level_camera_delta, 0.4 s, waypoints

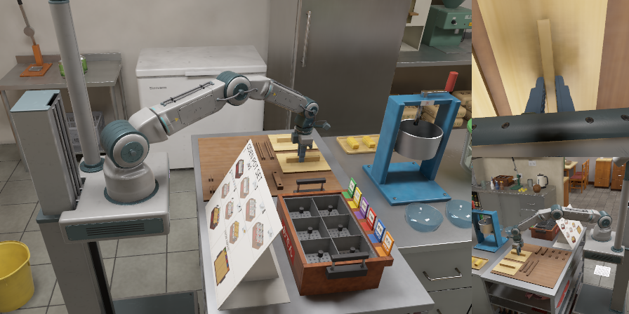R 275 823 1340, 0 100 0, 12 0 -99, 13. Base. Camera 859, 1 52 85, 100 -1 0

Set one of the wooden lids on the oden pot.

R499476499500499499487 B500500500
